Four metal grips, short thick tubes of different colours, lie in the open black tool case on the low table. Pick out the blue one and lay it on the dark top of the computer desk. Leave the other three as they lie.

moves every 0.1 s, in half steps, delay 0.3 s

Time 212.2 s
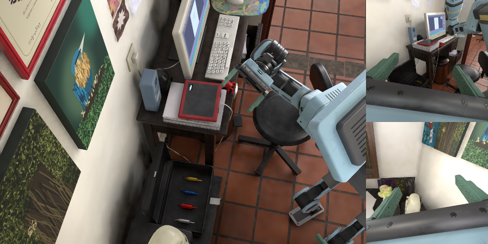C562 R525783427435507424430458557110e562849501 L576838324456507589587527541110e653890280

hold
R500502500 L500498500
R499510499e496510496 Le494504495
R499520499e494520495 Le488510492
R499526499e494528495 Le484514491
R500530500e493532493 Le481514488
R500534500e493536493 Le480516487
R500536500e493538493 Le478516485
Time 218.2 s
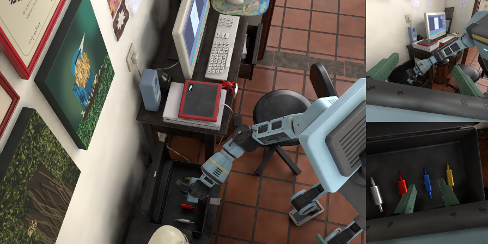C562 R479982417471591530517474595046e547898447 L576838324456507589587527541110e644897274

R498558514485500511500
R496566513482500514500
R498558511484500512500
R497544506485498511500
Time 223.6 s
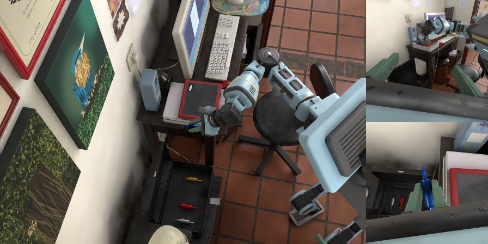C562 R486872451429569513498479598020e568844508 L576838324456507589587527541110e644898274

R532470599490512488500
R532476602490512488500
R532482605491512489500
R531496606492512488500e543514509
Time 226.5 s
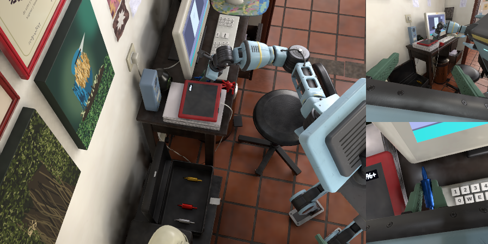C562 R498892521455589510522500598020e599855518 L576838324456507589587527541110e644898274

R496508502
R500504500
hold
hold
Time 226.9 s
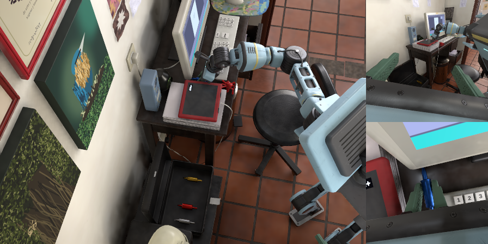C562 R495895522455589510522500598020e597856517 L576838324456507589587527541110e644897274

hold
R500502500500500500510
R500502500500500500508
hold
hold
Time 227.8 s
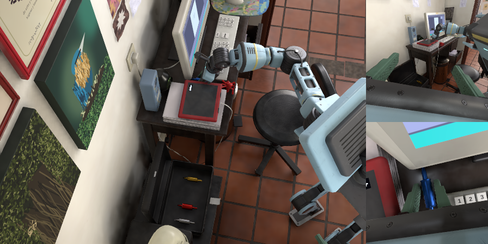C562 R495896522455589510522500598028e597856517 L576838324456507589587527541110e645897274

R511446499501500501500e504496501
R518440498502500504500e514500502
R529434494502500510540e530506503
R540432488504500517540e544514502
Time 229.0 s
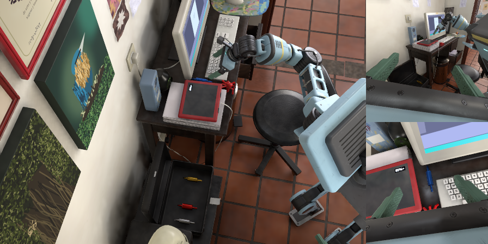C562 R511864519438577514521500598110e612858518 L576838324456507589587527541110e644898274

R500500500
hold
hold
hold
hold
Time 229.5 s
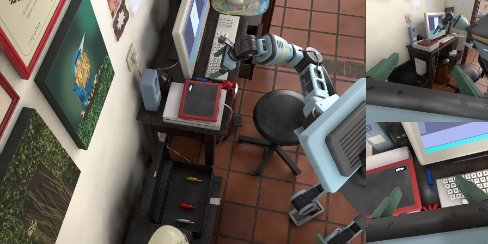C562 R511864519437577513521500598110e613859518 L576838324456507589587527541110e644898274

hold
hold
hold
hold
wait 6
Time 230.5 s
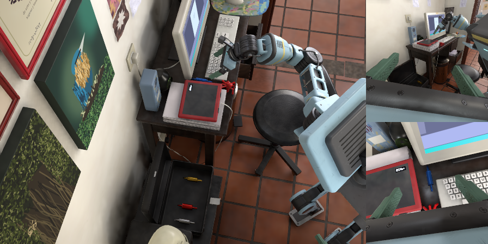C562 R511864519437577513521500598110e613859518 L576838324456507589587527541110e644898274

done
